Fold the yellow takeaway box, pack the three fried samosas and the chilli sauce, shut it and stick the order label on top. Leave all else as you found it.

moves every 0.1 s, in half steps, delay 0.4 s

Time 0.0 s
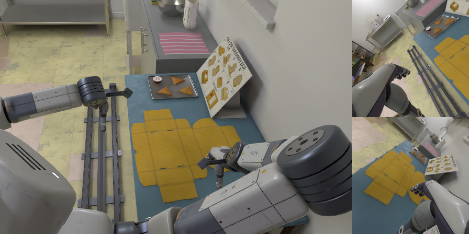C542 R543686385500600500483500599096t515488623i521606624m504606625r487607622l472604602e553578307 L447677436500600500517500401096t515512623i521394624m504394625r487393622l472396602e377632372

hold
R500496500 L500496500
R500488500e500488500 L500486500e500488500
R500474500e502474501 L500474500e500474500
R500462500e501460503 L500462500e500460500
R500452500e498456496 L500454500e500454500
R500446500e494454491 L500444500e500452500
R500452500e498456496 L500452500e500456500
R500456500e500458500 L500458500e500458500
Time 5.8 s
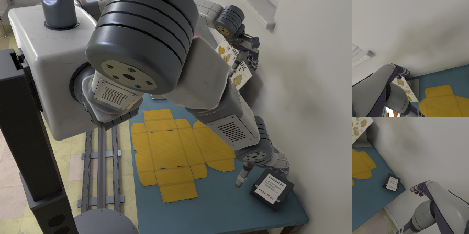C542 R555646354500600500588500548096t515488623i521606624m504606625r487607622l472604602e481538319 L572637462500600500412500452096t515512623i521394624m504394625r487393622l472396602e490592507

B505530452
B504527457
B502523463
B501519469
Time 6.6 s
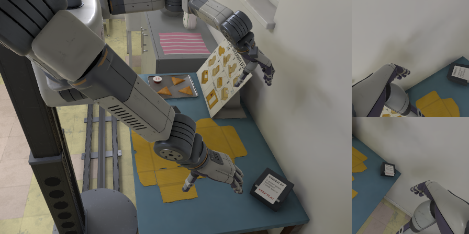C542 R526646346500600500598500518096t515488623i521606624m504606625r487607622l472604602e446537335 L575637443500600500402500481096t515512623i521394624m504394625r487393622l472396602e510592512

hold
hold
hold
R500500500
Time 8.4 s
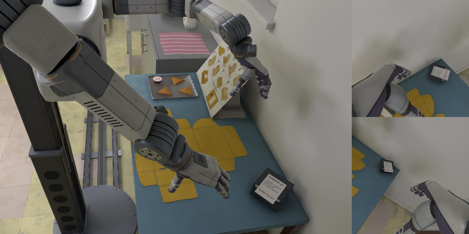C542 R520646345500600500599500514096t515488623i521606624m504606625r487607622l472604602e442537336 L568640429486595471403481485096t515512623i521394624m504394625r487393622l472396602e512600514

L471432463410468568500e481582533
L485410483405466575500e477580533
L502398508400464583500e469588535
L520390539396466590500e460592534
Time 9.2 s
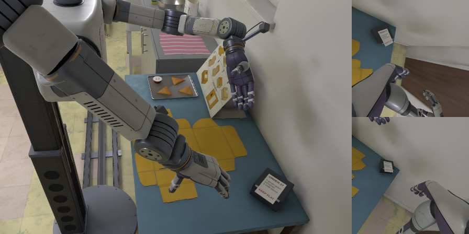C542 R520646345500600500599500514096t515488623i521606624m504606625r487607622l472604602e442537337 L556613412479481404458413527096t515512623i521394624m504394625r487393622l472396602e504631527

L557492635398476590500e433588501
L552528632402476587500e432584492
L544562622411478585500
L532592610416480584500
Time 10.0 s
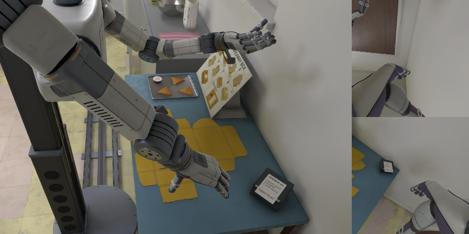C542 R520646345500600500599500514096t515488623i521606624m504606625r487607622l472604602e442538337 L581601464584445505500509600096t515512623i521394624m504394625r487393622l472396602e479664530

L446666556442482584500e423542487
L430660551447482580500e426534489
L417652549454480577500
L409640551460476574500
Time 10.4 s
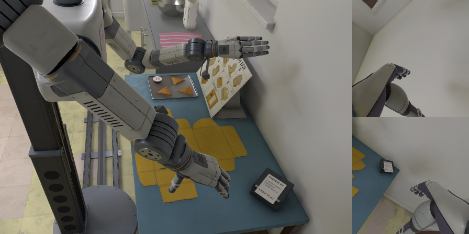C542 R520646345500600500599500514096t515488623i521606624m504606625r487607622l472604602e442537337 L580633482595513528469548582096t515512623i521394624m504394625r487393622l472396602e463676527

L402628554465474570500
L399614555470472566500
L397600555475472562500
L399582555479472555500
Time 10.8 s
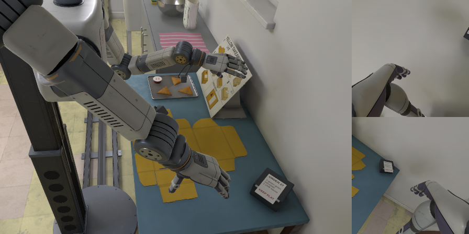C542 R520646345500600500599500514096t515488623i521606624m504606625r487607622l472604602e441538337 L564668493567571523432545557096t515512623i521394624m504394625r487393622l472396602e447682526

L403570552482470550500
L411556548487472544500
L418546540492476540500
L428536535493478533500
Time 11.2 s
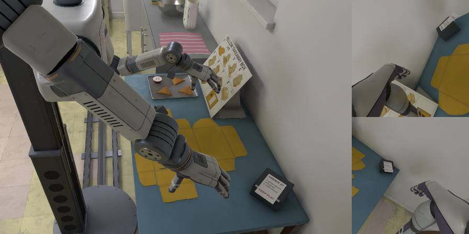C542 R520646345500600500599500514096t515488623i521606624m504606625r487607622l472604602e441538337 L541692504523596514408518534096t515512623i521394624m504394625r487393622l472396602e435684527

L441526529495482527500e478496512
L453518522495486523500e484494511
L466512516498490518500e490496508
L480508509499494509500
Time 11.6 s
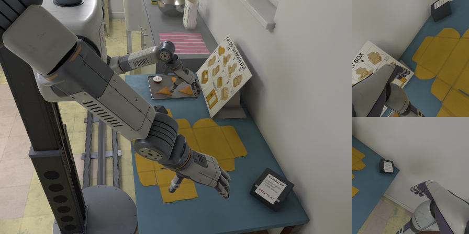C542 R520646345500600500599500514096t515488623i521606624m504606625r487607622l472604602e441538337 L521704513491599506402491515096t515512623i521394624m504394625r487393622l472396602e426684528

hold
hold
hold
hold
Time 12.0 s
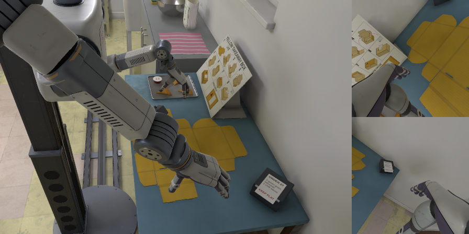C542 R520646345500600500599500514096t515488623i521606624m504606625r487607622l472604602e442537337 L512707517477597502403477507096t515512623i521394624m504394625r487393622l472396602e423683530

R502502501
R506504506501496498500
R511508509500494496500
R516510512502492494500
R520514517503490492500
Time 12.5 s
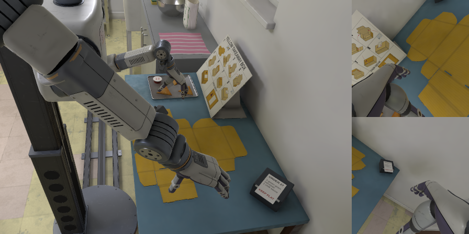C542 R520646345500600500599500514096t515488623i521606624m504606625r487607622l472604602e442537337 L511707517476597501403476505096t515512623i521394624m504394625r487393622l472396602e423683530

R526516523502486489500
R528520527501484487500
R532520532503484483500
R536522537505484482500
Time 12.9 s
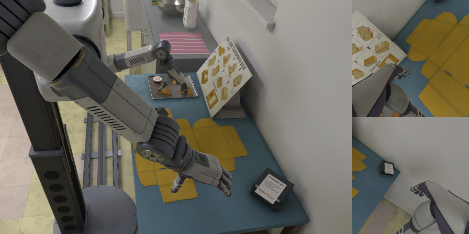C542 R523648347503600501598497518096t515488623i521606624m504606625r487607622l472604602e444541333 L511707517476597501403476506096t515512623i521394624m504394625r487393622l472396602e423683530

R538522541505484482500e520562453
R539524543504484479500
R542520546503484476500
R543520548503486473500e522586457
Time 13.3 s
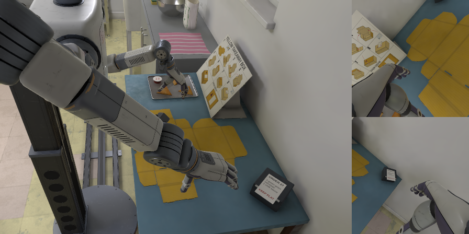C542 R530652353513599504595486529096t515488623i521606624m504606625r487607622l472604602e447550325 L511707517476597501403476506096t515512623i521394624m504394625r487393622l472396602e423683530

R545518552504488472500e521596459
R545518552504492472500e522604462
R545514549502496471500e522604469
R543512548502498471500e519614477
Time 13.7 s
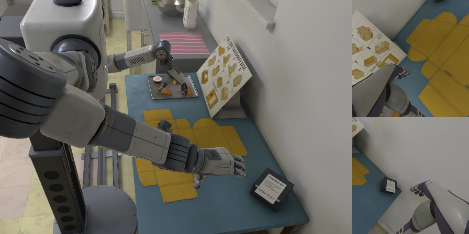C542 R539656363528596508587471539096t515488623i521606624m504606625r487607622l472604602e452565316 L511707517476597501403476505096t515512623i521394624m504394625r487393622l472396602e423683530

R542512546502502471500e519622486
R542510543501506472500
R539510539501510477500
R536510532499512478500
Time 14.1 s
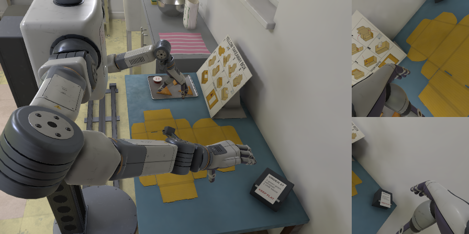C542 R548659372544589512579456543096t515488623i521606624m504606625r487607622l472604602e456581310 L511707517476597501403476505096t515512623i521394624m504394625r487393622l472396602e423683530

R532512527498516480500
R527516524498520485500e504624531
R522520521496522491500e499624539
R518524516496522495500e494618546
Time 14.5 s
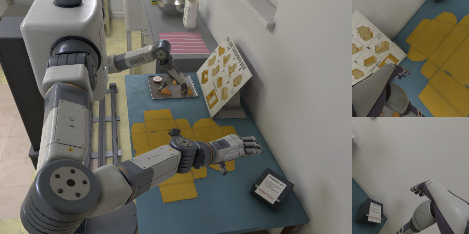C542 R558661382562578510570440539096t515488623i521606624m504606625r487607622l472604602e460613309 L511707517476597501403476505096t515512623i521394624m504394625r487393622l472396602e423684530

R513526513497522498500e493610552
R510530511496524502500e490604560
R505544503494526513500e491598567
R496564495495526530500e491588570
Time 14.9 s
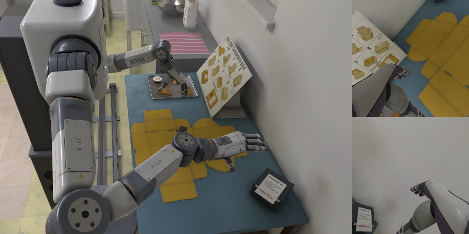C542 R564664386570572499569434531096t515488623i521606624m504606625r487607622l472604602e460638317 L511707517476597501403476505096t515512623i521394624m504394625r487393622l472396602e423683530

R482584495494524546500e495580572
R470592507496516554500e496570573
R457590523497506557500e496562573
R450580535500496557500e496554573
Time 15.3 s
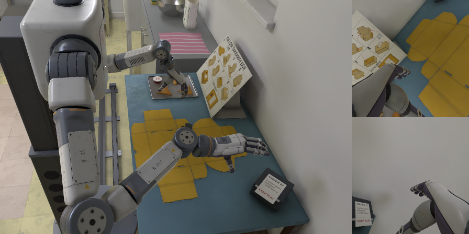C542 R565672387563576484577440520096t515488623i521606624m504606625r487607622l472604602e458659330 L511707517476597501403476505096t515512623i521394624m504394625r487393622l472396602e423683530

R443570545502488553500e496548571
R444558552504482550500e496540566
R444546555507478545500e498532563
R448534552509478539500e498526556
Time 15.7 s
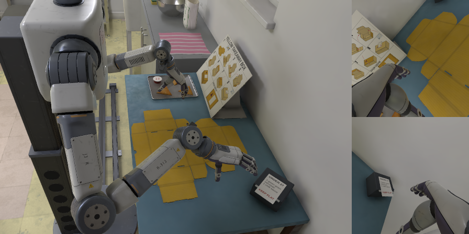C542 R557692389528593478596474513096t515488623i521606624m504606625r487607622l472604602e457672345 L511707517476597501403476505096t515512623i521394624m504394625r487393622l472396602e423683530

R451526547507478533500e498522548
R459518543509480527500e498518541
R468510536509482520500e498512534
R475508529506484516500e498510525
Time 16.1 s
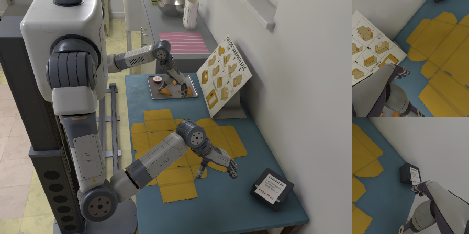C542 R544703400497599484596507526096t515488623i521606624m504606625r487607622l472604602e456679358 L511707517476597501403476505096t515512623i521394624m504394625r487393622l472396602e423683530

R481504519505490510500e501506517
R491502511503496507500e499504509
R496500502501498503500e500500504
hold
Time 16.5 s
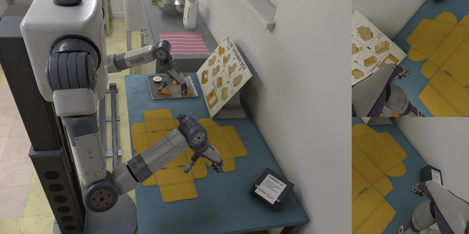C542 R535707409482598488589521540096t515488623i521606624m504606625r487607622l472604602e456682366 L511707517476597501403476506096t515512623i521394624m504394625r487393622l472396602e423683530

hold
hold
R502530501t500508501i500493501m500492500r500492500l500494503 L500530500501500503500t500492501i500507501m500508500r500508500l500506503
R502560501501500498500t500512501i500488501m500488500r500488500l500491505 L500558500t500489501i500512501m500512500r500512500l500509505
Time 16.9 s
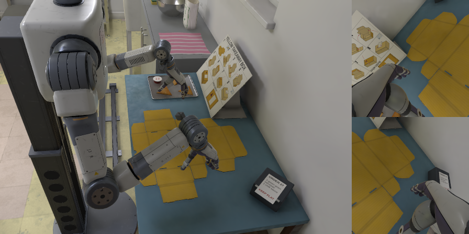C542 R533707410478597489586524544096t515488623i521606624m504606625r487607622l472604602e456683367 L511707517476597501403476505096t515512623i521394624m504394625r487393622l472396602e423683530

R500572500t500512501i500486501m500488500r500488500 L500570500t500488501i500514501m500512500r500512500
R500566500t500512500i500488500m500488500r500488500l501494503 L500566500t500488500i500512500m500512500r500512500l501506503
R500542500t500512500i500489500m500488500r500488500l501491503 L500542500t500488500i500511500m500512500r500512500l501509503
Rt500512500i500490500m500488500r500488500l501490502 Lt500488500i500510500m500512500r500512500l501510502
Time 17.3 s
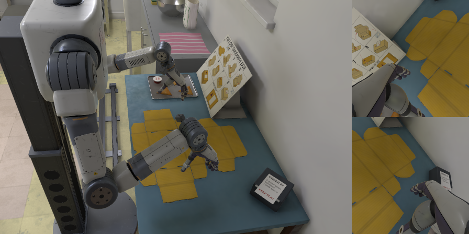C542 R533713410478597489587524544089t515495624i521598626m504600625r488600622l472599605e454683367 L511713517475597502403475505089t515505624i521402626m504401625r488400622l472401605e422683529

Rt500505500i500498500m500499500r500494500l500492501 Lt500495500i500502500m500501500r500506500l500508501
Rt501515499i500493500m500497500r500496500l500495500 Lt500485499i500507500m500503500r500504500l500505500
Rt500502500i500498500 Lt500497500i500502500
Rt500512499i500492499m500493499r500499500 Lt501487498i500508499m500507499
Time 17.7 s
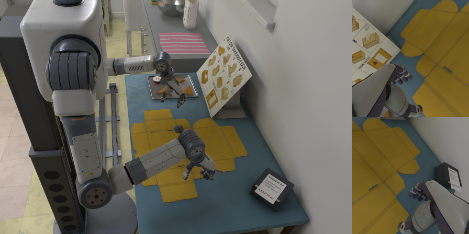C542 R533723410479597489587524544060t515509624i521584626m504585625r488585622l473588609e451683367 L511722517475597502403475505060t515491624i521416626m504416625r488415622l473412609e419683528

R501510498t499495500i500501500m500498500 L500510500t500505500i500499500m500502500
R502532497m500499500 L501532503m500501500
R502552494 L500552504
R503558492 L500558507
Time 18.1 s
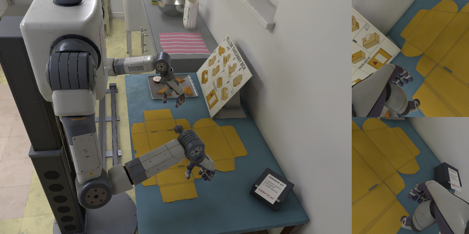C542 R533722410479597489587524544047t515518624i521579625m504581625r488581622l473583609e451683367 L511722517475597502403475505046t515482624i521421625m504419625r488419622l473417609e419683528

R502552494 L501552506
R502536497 L501536503
R501524498 L500524500
R500520500 L500520500
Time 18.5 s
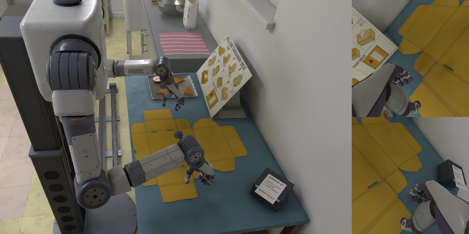C542 R534731409479597489587524544051t515514624i521580626m504580625r488581622l473583609e450683367 L511731518475597502403475505051t515486624i521420626m504420625r488419622l473417609e418683527

R497518501 L500518500
R498512499
hold
hold
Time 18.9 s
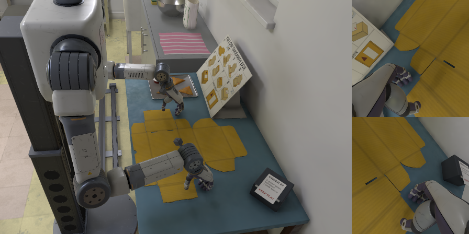C542 R534738409479597489587524544051t514514624i521580625m504580625r488581622l473583609e450684368 L511737518475597502403475506051t515487624i521420625m504420625r488419622l473417609e418683526

R486506496i500503500 L487506499i500497500
R471504494498502503500 L476502497
R451502491i501502500 L464502494
R435504487498502503500i501499500 L453502492501502503500
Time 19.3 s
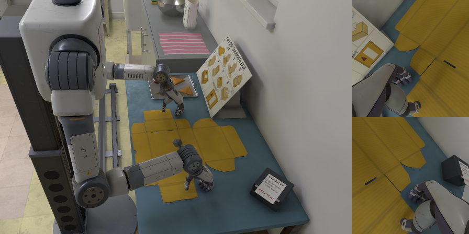C542 R534738409480598490587522544050t514514624i521578625m504580625r488581622l473583609e449684368 L511738518477597501403477506050t515487624i521422625m504420625r488419622l473417609e418683526

R419504482498504503500 L438502489501504503500
R409504480499504502500i501497500 L426502486501504503500
R401504480499504502500 L420504485501506503500i501502500
R403504481498504503500i500496501 L420504485499506502500
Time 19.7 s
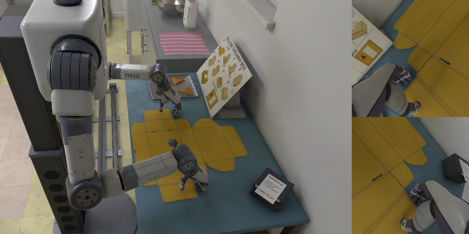C542 R526738408480597490587523543053t514514624i521583625m504580625r488581622l473583609e441683366 L505737517476597502403476506053t515487624i521418625m504420625r488419622l473417609e412683526

R420502485498504503500 L432502488i501503500e438478494
R441504489499504502500 L449502491501504503500i500502501
R460504492i500498500e461486499 L467502493i500502501
R474504493 L477502495
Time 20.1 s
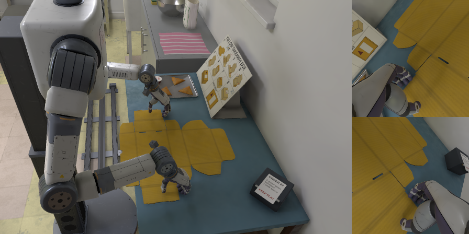C542 R507738404479597491589523540052t514513624i522581625m504580625r488581622l473583609e423679361 L490738514476597503403476509052t515487624i521418625m504420625r488419622l473417609e397678527

R484504495 L487502499
hold
hold
Ri499500500
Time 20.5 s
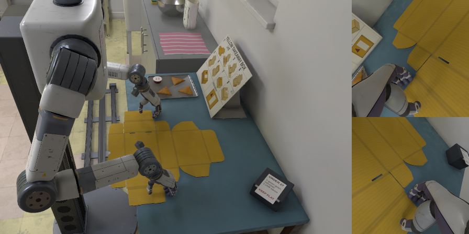C542 R498738402479597491590523538051t515513624i521579626m504580625r488581622l473583609e414676359 L482737513476597503404476511051t515487624i521420626m504420625r488419622l473417609e390675526

Li499501499
R512490503500502504500 L496490495500502500500
R537466512499506509500 L496468488498506499500
R564456522501512513500i500501500 L481462474498512496500
R577468532502516520500 L450482459497520493500i500499500
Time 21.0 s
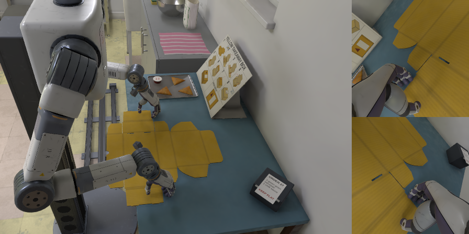C542 R498738402479597491589523538051t515513624i521579625m504580625r488581622l473583609e414675359 L482737513476597503404476511051t515487624i521420626m504420625r488419622l473417609e389675526

R583482538503520525500 L422500448495524492500
R583484541503520525500 L409506445496526491500
R580486541503520525500e620514550 L409506445495526490500
R582486542505522527500e623500533 L409508442494528491500
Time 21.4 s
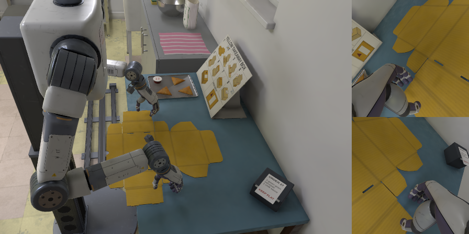C542 R508731406469595494590531532051t515513624i521580626m504580625r488581622l473583609e428682365 L477732508479598504404479519051t515487624i521421625m504420625r488419622l473417609e384671527

R583490541504520524500e623486519 L412508444495526490500
R584490539503518521500e621476515 L412508444495526490500
R585494542502514515500e611472523 L409508445495526492500
R588498548500508507500e603466527 L409508445495526492500
